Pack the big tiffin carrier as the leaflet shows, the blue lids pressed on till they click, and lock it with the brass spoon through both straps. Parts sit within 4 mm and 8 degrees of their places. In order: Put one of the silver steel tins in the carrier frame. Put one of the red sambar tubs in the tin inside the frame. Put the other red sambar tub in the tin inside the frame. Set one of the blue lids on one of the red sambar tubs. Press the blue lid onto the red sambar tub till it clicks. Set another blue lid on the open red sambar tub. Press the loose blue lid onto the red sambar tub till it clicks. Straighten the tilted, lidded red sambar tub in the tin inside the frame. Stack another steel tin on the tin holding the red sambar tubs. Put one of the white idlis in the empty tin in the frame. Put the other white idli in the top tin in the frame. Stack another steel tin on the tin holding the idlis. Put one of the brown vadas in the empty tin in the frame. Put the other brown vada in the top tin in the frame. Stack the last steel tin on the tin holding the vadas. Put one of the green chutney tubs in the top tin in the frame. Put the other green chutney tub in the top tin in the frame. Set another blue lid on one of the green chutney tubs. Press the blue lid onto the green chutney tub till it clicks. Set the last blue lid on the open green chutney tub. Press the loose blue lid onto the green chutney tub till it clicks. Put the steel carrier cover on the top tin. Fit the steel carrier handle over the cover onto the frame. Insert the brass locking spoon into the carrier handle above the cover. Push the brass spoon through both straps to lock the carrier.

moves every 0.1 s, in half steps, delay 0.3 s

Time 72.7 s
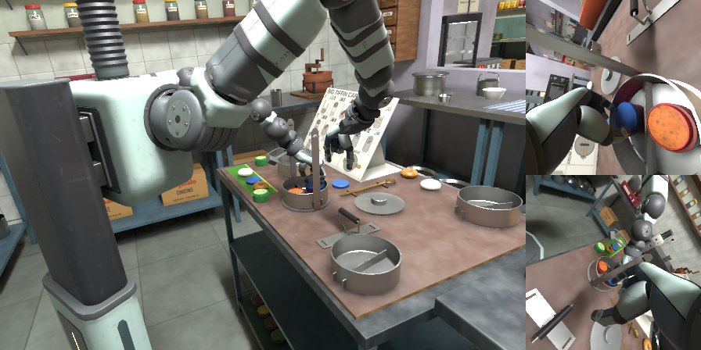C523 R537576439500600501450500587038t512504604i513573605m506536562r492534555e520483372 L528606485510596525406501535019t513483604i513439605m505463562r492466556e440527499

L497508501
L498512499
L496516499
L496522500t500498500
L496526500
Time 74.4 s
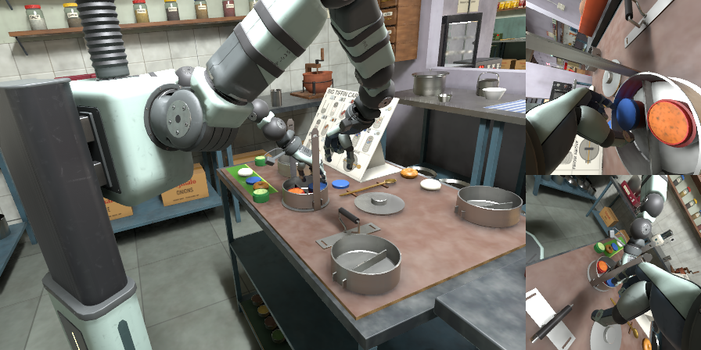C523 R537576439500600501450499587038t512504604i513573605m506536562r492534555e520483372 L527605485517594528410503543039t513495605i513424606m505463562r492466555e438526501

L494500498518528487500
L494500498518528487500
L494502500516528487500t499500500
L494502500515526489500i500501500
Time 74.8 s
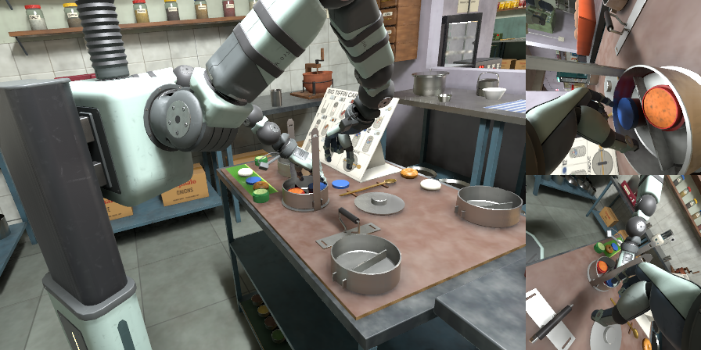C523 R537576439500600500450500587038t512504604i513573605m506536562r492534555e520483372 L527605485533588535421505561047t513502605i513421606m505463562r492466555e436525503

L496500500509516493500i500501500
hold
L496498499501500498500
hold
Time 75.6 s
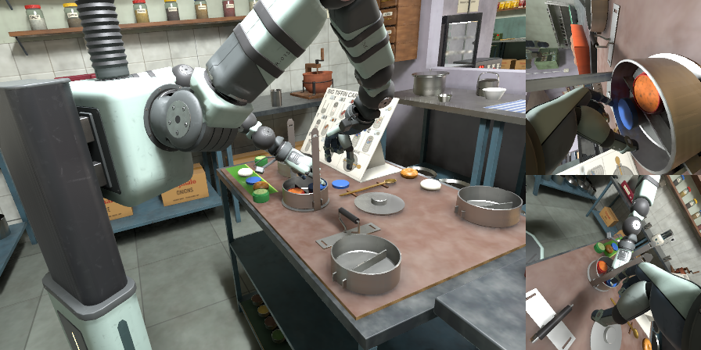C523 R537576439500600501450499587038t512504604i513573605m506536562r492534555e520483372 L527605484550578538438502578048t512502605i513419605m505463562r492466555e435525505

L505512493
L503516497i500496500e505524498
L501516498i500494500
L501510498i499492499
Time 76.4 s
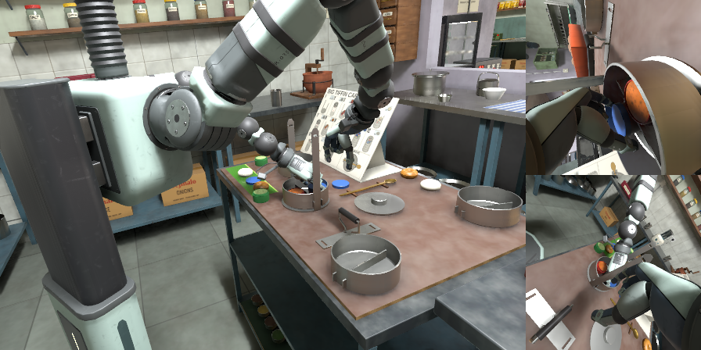C523 R536576439500600500450500587038t512504604i513573605m506536562r492534555e520483372 L528610483550578538438502578045t512502605i513425607m505463562r492466555e436529503

hold
Li500501499
Lt500497500i499504500
Lt500497500i499505500
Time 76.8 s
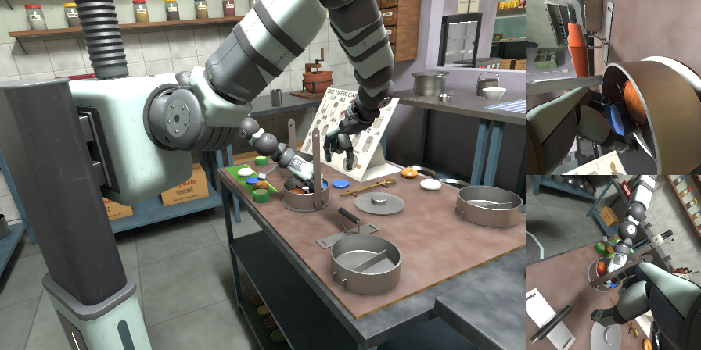C523 R536576439500600500450500587038t512504604i513573605m506536562r492534555e520483372 L528610482550578538438502578045t512501605i513423606m505463562r492466555e437529503

Lt500497500i500505500
Lt500497500i500504500
Lt500497500i500504500
Lt500501500i500501500
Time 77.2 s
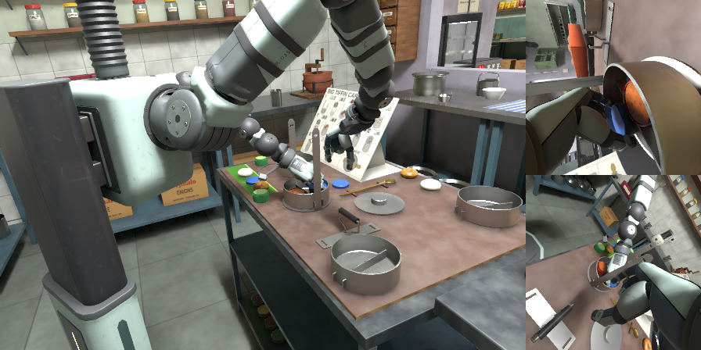C523 R537576439500600501450499587038t512504604i513573605m506536562r492534555e520483372 L529610482550578538438502578040t512498605i512426605m505463562r492466555e437529503

Lt501495500i501507500m500500499r500500499
Lt501487500i502514499m500500497r500500498
Lt501482499i502517498
Lm500500497r500500498
Lt501482498i501517497m500500497r500500498
Lr500500498
Lm500500497r500500498
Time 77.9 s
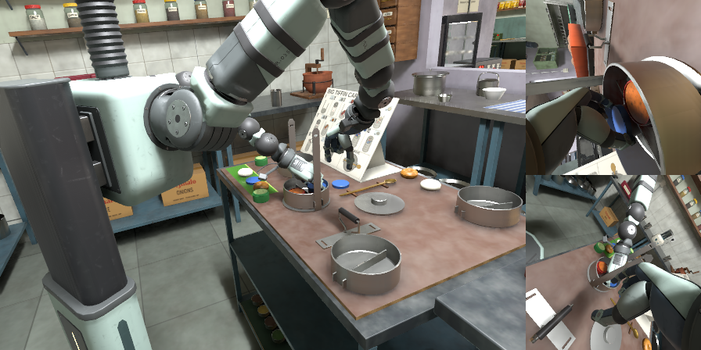C523 R537576439500600501450500587038t512504604i513573605m506536562r492534555e520483372 L529610482550578538438502578035t513495605i513431606m505463560r492466554e437529503

Lr500500498
L497496501
L497480501m500500498r500500498
L497464501
L496456499
L496460499m500499498r500499498
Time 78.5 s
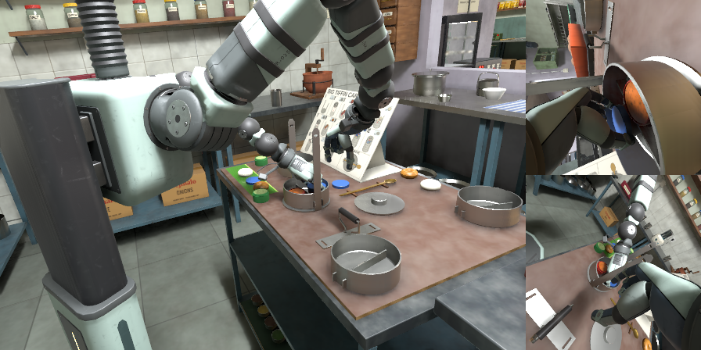C523 R537576439500600501450500587038t512504604i513573605m506536562r492534555e520483372 L529610482550578538438502578034t513494605i513432605m505463555r492466550e437529503

L497476501
L497490501
hold
Lr500499500
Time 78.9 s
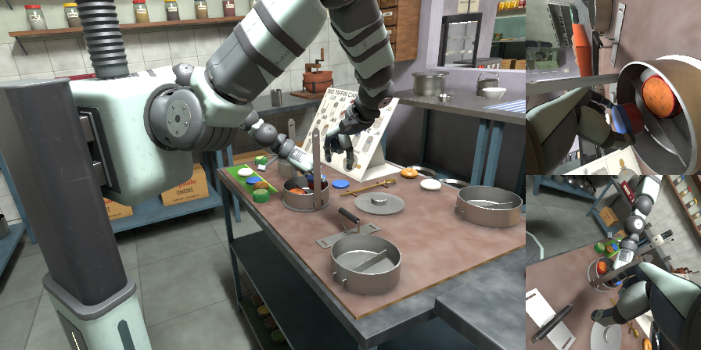C523 R536576439500600501450499587038t512504604i513573605m506536562r492534555e520483372 L529602482550578538438502578034t513494605i513432605m505463554r492466548e435523504

hold
L496500499
L493508502501500503500
L492518505505502504500
L494526504
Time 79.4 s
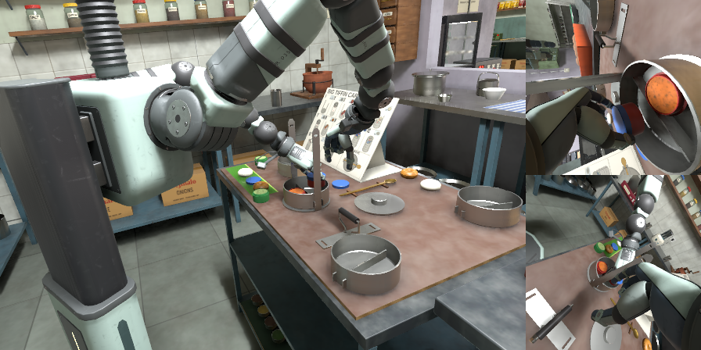C523 R537576439500600500450500587038t512504604i513573605m506536562r492534555e520483372 L529601483550578538438502578035t513494605i513432605m505462552r492465547e435522504

L496530500502500501500
L496528499
L496522499
L496510499
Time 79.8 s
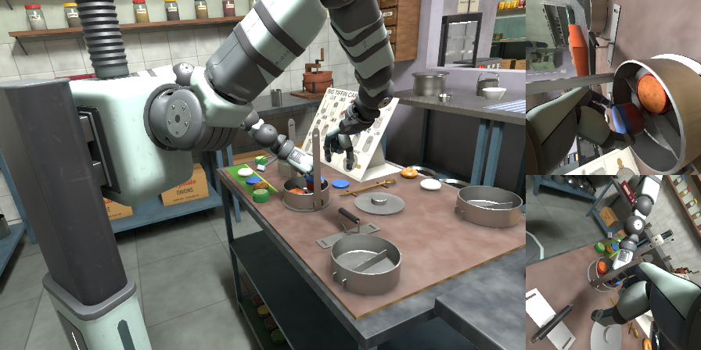C523 R536576439500600501450499587038t512504604i513573605m506536562r492534555e520483372 L528604483549578539438500579035t513494605i513432605m505462552r492464547e436524503

L496502499
hold
hold
R501498498497500501500 Lt500486499i501513498
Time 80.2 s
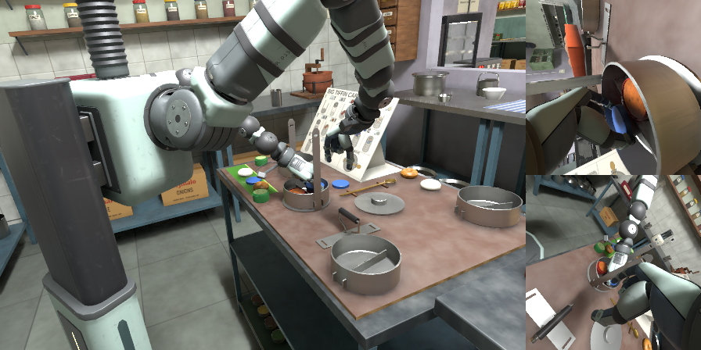C523 R537576439500600500450500587038t512504604i513573605m506536562r492534555e520483372 L528610483549578539438499579035t513495605i513432605m505462552r492464547e437527503

R501498496 L497496501t500495500i500504500
R501498498498500499500 L497480501t500501500i500499500
L496464500e493482506
R496496499 L490456498500498500500t500501500
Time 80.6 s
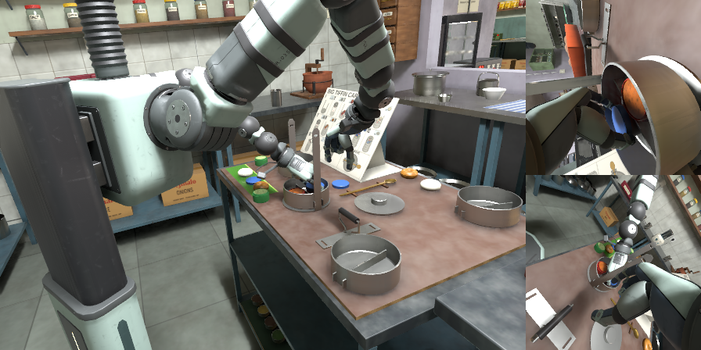C523 R537576439500600500450500587038t512504604i513573605m506536562r492534555e520483373 L528610483549578539438499579035t513495605i513432605m505462552r492464547e437528503

L481458499497496501500i501500500
L460464498496492505500t500502500i500498500
L437472498493488508500t500505500i500492500m500501504r500501503
L417484505490484509500t500507500i500490500m500500505r500501504
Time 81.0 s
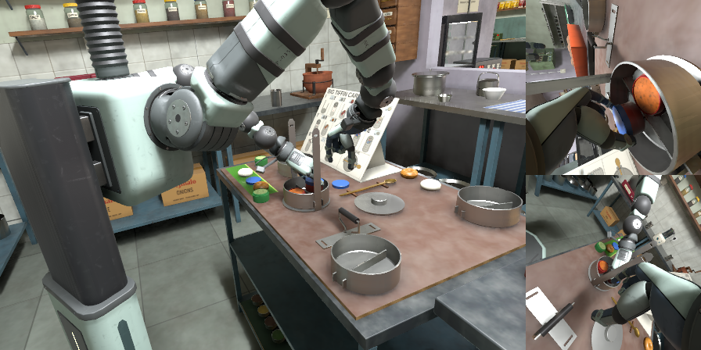C523 R537576438500600499450501587038t512504604i513573605m506536562r492534555e520483373 L527604483549578539438499578038t513496604i512430605m505462552r492464547e435523504

L406494516489482511500t500504500m500500505r500501505e445478537
L411496539489482511500t500501500m500500505r500501505
L424494561488482508500i500499500m500500504r500501504
L439494577488482508500m500501504
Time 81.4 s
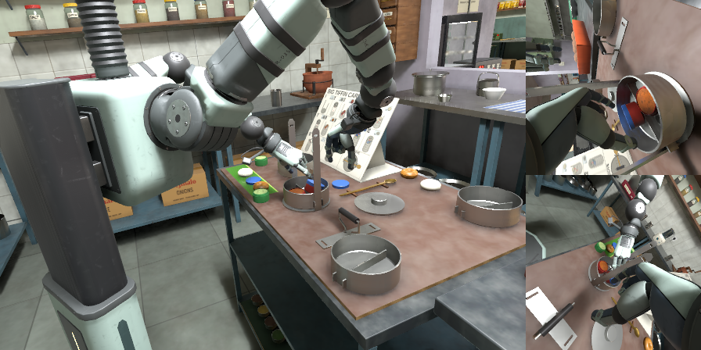C523 R537576438500600499450501587038t512504604i513573605m506536562r492534555e520483373 L515598483541582539431500573045t513501605i513423605m505463555r492465550e428515509

L448494587488482508500
L450500588488482508500r500500501e441504527
L448506587486480510500e441510525
L446510587486478510500e445510520
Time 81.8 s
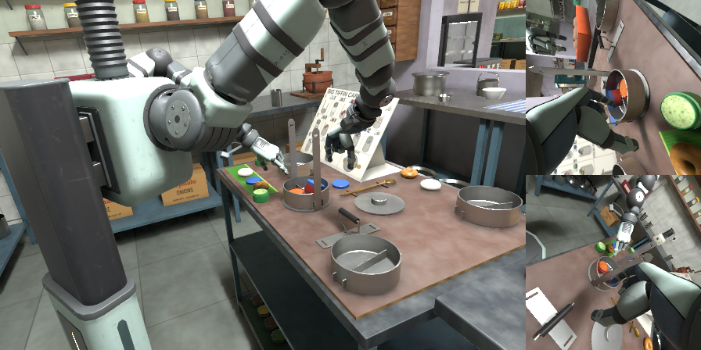C523 R537576438500600499450501587038t512504604i513573605m506536562r492534555e520483373 L498598496530588537422501562048t513502604i513420605m505463561r492466555e413511517

L448512587486478508500
L457518576487482506500
L466528562490486505500
L479538539492492504500
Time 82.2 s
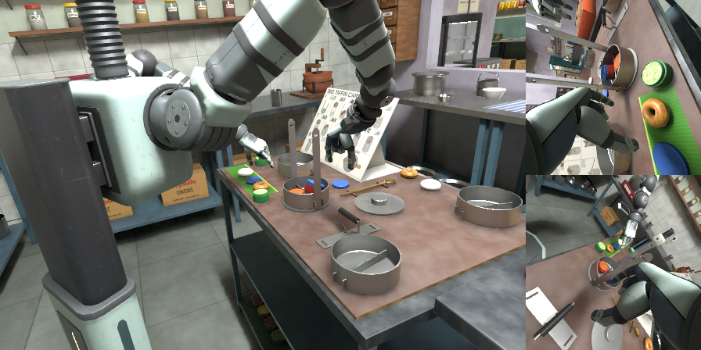C523 R537576438500600499450501587038t512504604i513573605m506536562r492534555e520483373 L486599515519593531413501550047t513502604i513420605m505464562r492466555e400512522

L491540518497496501500
L496526505500498500500
hold
hold
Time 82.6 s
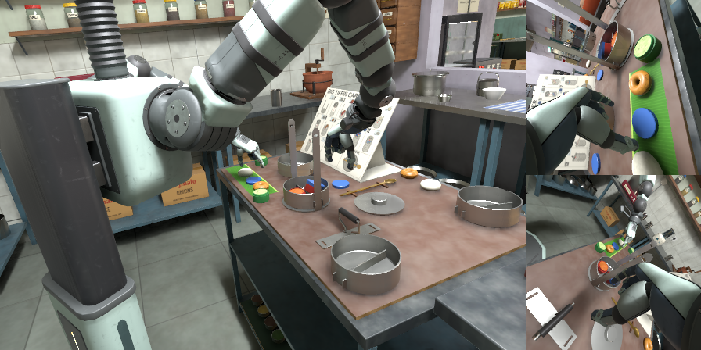C523 R537576438500600499450501587038t512504604i513573605m506536562r492534555e520483373 L479605528512596525408501540047t513502604i513420605m505464562r492466556e395516524

hold
hold
L498500499
hold
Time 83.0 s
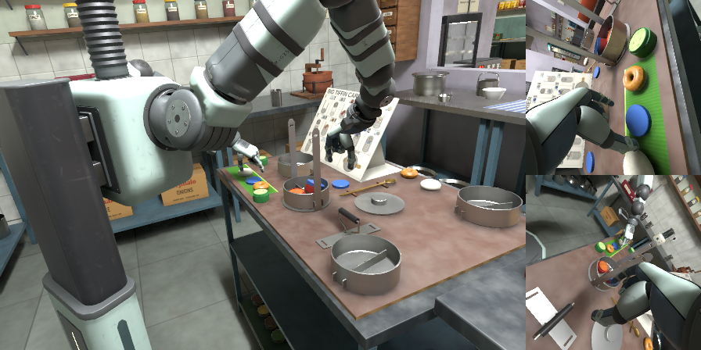C523 R537576438500600499450501587038t512504604i513573605m506536562r492534555e520483373 L479609529512596525408501539047t513502604i513420605m505464562r492466556e395518525

L499500497
hold
hold
hold
L498516499
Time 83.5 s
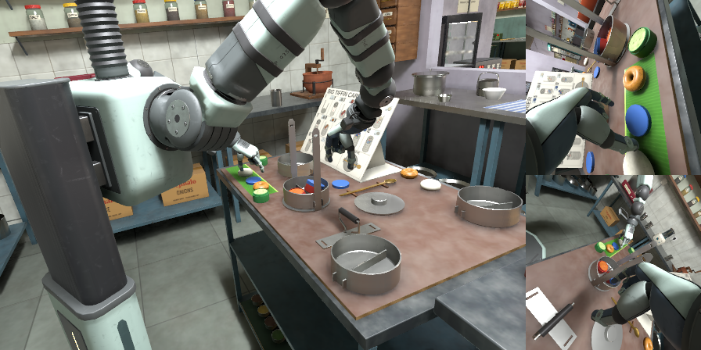C523 R537576438500600499450501587038t512504604i513573605m506536562r492534555e520483373 L479609529512596525408501539047t513502604i513420605m505464562r492466556e395519525

L498532499
L498536499
L498532499
L498530499
